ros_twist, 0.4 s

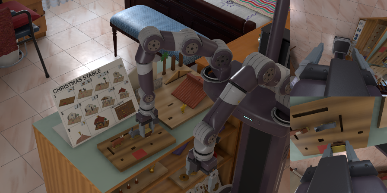R 340 -334 91, 0 0 -100, -100 7 0, 43. L 510 144 293, 0 0 -100, 0 -100 0, 94. Base. Camera 1380 829 1523, -52 -59 -62, -75 66 0

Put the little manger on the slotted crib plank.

right_twist: {linear: {x: 0.079, y: -0.011, z: -0.007}, angular: {x: 0.00, y: 0.01, z: -0.02}}
right_gripper: {position: 0.033}
left_twist: {linear: {x: 0.000, y: 0.000, z: 0.000}, angular: {x: 0.00, y: 0.00, z: 0.00}}
left_gripper: {position: 0.094}
cmd_vel: {linear: {x: 0.000, y: 0.000}, angular: {z: 0.000}}
